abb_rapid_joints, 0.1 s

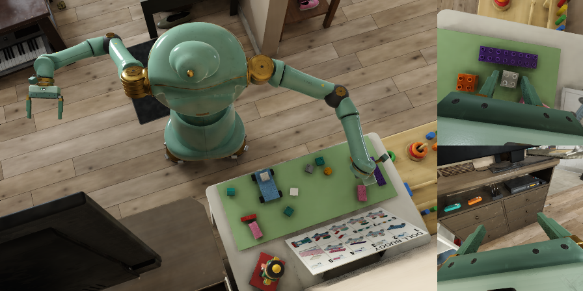R joints -47 17 93 107 -74 74 -86, 182 -641 155, 93 -12 -36, -9 -99 10, 110. L joints 92 70 -75 68 -155 107 62, 538 659 33, -6 43 -90, 99 14 0, 48. Torso joints 142. Base. Camera 937 5 1635, -35 3 -94, 11 99 -1
T_ROB_R: MoveAbsJ [-47.5,16.8,92.7,106.8,-73.5,73.6,-85.8], vmax, fine, tool0;
T_ROB_R: g_MoveTo 110.0;
T_ROB_L: MoveAbsJ [91.6,70.1,-75.4,67.6,-154.5,107.4,61.9], vmax, fine, tool0;
T_ROB_L: g_MoveTo 47.5;
Set_torso [142.0];
Set_base [0.0,0.0,0.0];

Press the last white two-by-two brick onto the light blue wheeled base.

T_ROB_L: MoveAbsJ [91.3,70.0,-75.3,67.5,-154.3,107.0,62.0], vmax, fine, tool0;
